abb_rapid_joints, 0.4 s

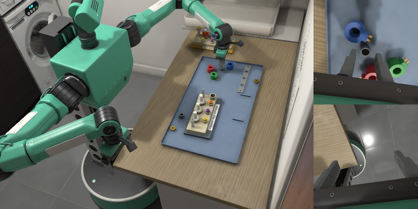R joints 140 71 -120 120 -68 98 -134, 440 -371 246, 0 0 -100, 0 -100 0, 110. L joints 101 79 -108 110 -90 83 -142, 493 473 44, 0 -1 -100, 13 -99 1, 36. Torso joints 578. Base. Camera 956 -796 1161, -42 56 -72, 86 49 -12
T_ROB_R: MoveAbsJ [140.1,71.1,-119.8,119.9,-68.0,98.4,-133.7], vmax, fine, tool0;
T_ROB_R: g_MoveTo 110.0;
T_ROB_L: MoveAbsJ [100.9,79.4,-107.5,109.6,-90.2,82.6,-142.4], vmax, fine, tool0;
T_ROB_L: g_MoveTo 36.3;
Set_torso [578.2];
Set_base [0.0,0.0,0.0];

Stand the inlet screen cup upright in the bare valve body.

T_ROB_L: MoveAbsJ [99.5,79.2,-107.9,109.3,-91.0,81.0,-142.4], vmax, fine, tool0;
Set_base [0.0,0.1,0.0];
